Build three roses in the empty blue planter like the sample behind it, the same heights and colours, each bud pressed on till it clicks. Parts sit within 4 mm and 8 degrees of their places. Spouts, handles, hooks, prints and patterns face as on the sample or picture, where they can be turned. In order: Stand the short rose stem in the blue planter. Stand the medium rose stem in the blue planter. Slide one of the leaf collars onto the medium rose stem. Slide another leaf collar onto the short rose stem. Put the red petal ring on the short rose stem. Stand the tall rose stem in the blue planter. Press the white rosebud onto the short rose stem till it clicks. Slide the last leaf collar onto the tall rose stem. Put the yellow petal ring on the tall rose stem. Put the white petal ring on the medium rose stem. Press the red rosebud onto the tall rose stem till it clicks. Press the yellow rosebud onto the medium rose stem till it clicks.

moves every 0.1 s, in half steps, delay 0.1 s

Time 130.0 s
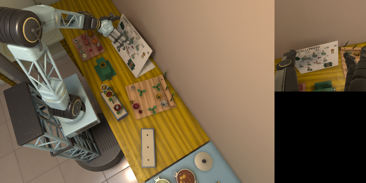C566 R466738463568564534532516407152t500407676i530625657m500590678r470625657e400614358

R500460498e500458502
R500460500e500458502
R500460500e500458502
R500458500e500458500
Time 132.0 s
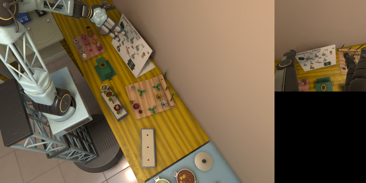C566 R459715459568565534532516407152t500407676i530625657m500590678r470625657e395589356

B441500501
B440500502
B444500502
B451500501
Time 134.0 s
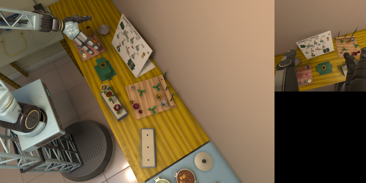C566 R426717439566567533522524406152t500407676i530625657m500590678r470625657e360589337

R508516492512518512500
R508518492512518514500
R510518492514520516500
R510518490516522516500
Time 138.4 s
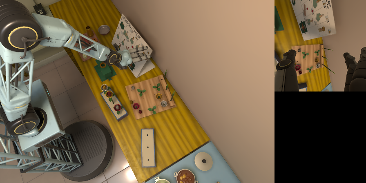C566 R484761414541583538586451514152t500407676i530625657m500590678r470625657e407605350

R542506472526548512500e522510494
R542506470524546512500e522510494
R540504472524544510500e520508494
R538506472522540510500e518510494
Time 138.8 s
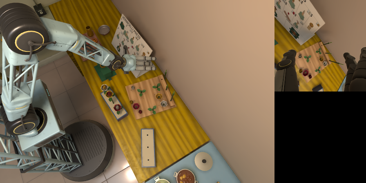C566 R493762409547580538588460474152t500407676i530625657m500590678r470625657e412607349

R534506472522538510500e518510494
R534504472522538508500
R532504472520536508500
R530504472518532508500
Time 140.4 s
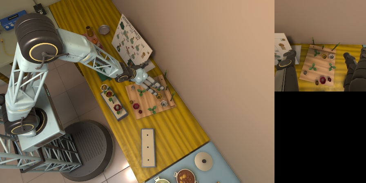C566 R512765391561573531546499411152t500407676i530625657m500590678r470625657e423612344

R502500496
hold
hold
hold
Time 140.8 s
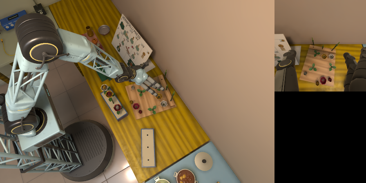C566 R513765390561573530545500411152t500407676i530625657m500590678r470625657e423613343

hold
hold
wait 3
R510500502t500503500m500497500
R522506506500502500500t500507500m500493500
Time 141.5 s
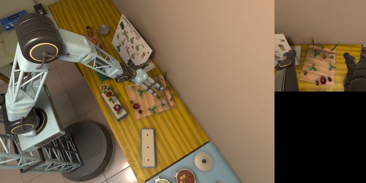C566 R513765390561573530545500411152t500408676i530625657m500590678r470625657e423613344

R534524510500510502500t500509500m500491500
R542540514498518502500t500510500m500490500
R542550516498524502500t500510499m500490499
R540554516496530502500t500508499m500490499
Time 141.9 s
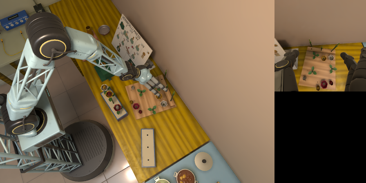C566 R520771392562574525537500407135t500419676i530625657m500578679r470625657e426618350

R538556512496532502500t500507500m500490500
R538556514496532500500t500506500m500490500
R536556512496532500500t500507500m500489500
R534552512496532498500t500508500m500489500
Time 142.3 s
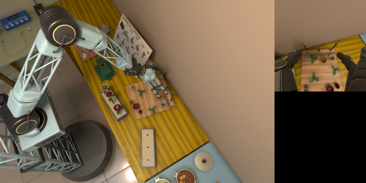C566 R529783395565576509515499401114t500427676i530625657m500565678r470625657e426630371

R530548512496530498500t500508499m500489500
R528544512496526496500t500508499m500489500
R524538510498522496500t500508500m500489500
R520536508498520496500t500509500m500489500
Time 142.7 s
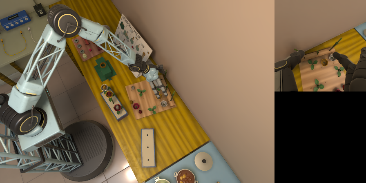C566 R536794397565575493494497400088t500437676i530625657m500549678r470625657e417653401

R520534506498520496500t500510500m500489500
R520536508496518496500t500510500m500488500
R522542510496516496500t500509500m500488500e456626570
R522544508498514496500t500510500m500488500
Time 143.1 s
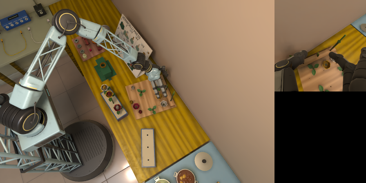C566 R540801398565574485482496402067t500447676i530625657m500537678r470625657e408672415

R518536502t500511500m500495500
R510524500t500511500m500496500
R502510500t500512500
Rt500512500
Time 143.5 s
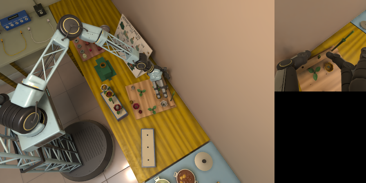C566 R543808399565573481477495403047t500459676i530625657m500529678r470625657e406687421

Rt500502499m500496499
Rt500509497i500495504m500483495r500495504
Rt500502500i500500499m500500501r500500499
Rt500503501i500501499m500505502r500501499
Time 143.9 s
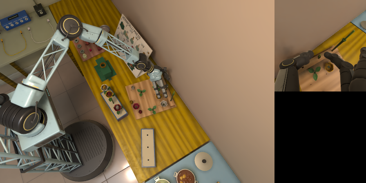C566 R543808399566573481477496403028t500468675i530622659m500519676r470622659e406687421

Rt500502501
hold
hold
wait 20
R504508498
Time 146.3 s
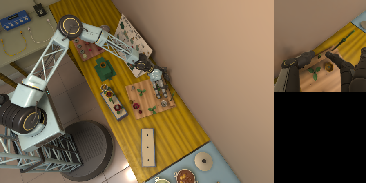C566 R543808399566573481477496403033t500470676i530625657m500527678r470625657e406687421

R506520498
R506540498
R502556498t500501500m500497499
R500568498t500504501m500494500
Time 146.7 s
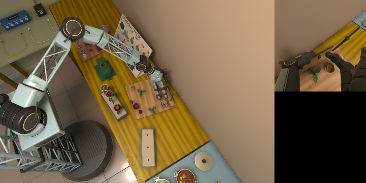C566 R544814399565573481477495403033t500470676i530625657m500527678r470625657e407691421

R500568500t500504500
R500558500500500500500t500505500m500496500
R498544500t500502499m500497499
R498530500t500505498i500497503m500492497r500497503
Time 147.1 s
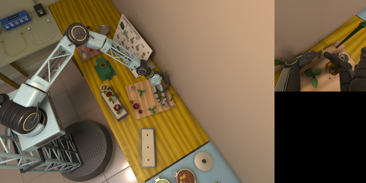C566 R544827399565573481477495403023t500475676i530625657m500521678r470625657e409702421

R500520500t500502500i500500501m500498500r500500501
R500512500t500503501m500497501
Ri500501499m500498501r500501499
R500500500t500504500m500496500
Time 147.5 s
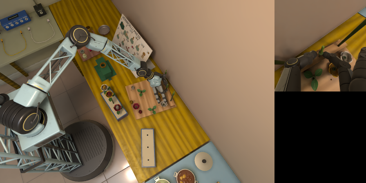C566 R544831399565573481477495403016t500478676i530624658m500517678r470624658e410706421

Rt500505500m500495500
Rt500505500
Rt500504500m500496500
Rt500501500m500499500
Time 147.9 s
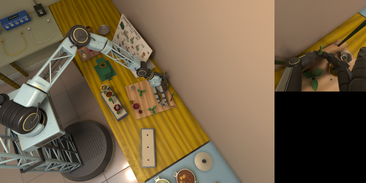C566 R544831399565573481477495403007t500482676i530623659m500513678r470623659e410706421

R500498500t500504498i500501499m500493497r500501499
R500490500t500508497i500497503m500486494r500497503
R500478500t500510496i500493506m500483492r500493506
R500462498t500510496i500491507r500491507
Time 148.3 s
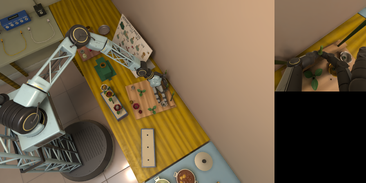C566 R544830399565573481477495403004t500484675i530621661m500511678r470621661e410706421

R498450492t500511496i500491507m500483493r500491507
R494450478i500493505r500493505
R490462466i500495504r500495504
R492476464t500510496m500483492
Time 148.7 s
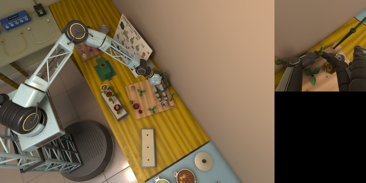C566 R542819395566573481477495403003t500484675i530610669m500511678r470610669e411692419

R496488474
R498496488
R498500496
hold
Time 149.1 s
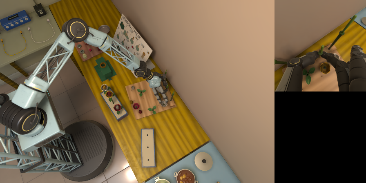C566 R542818392565573481477495403003t500484675i530606671m500511678r470606671e414688417

hold
R498496488
R494492474500502500500
R490488450
